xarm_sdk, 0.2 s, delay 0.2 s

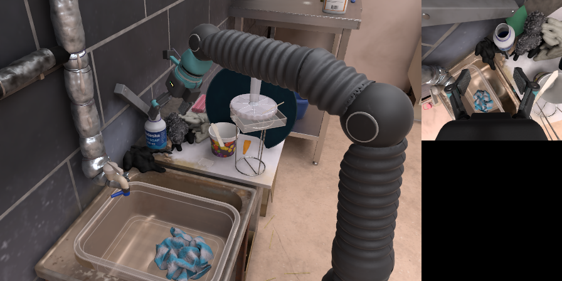R 570 -212 807, 47 -4 -88, -49 -84 -22, 85. Camera 217 509 1261, 25 -79 -56, -95 -32 2
arm.set_servo_cartesian([570.0, -212.1, 807.0, -166.0, -24.6, -35.9])
arm.set_gripper_position(752)

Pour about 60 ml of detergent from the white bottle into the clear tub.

arm.set_servo_cartesian([594.2, -247.9, 790.0, -175.3, -34.9, -20.8])
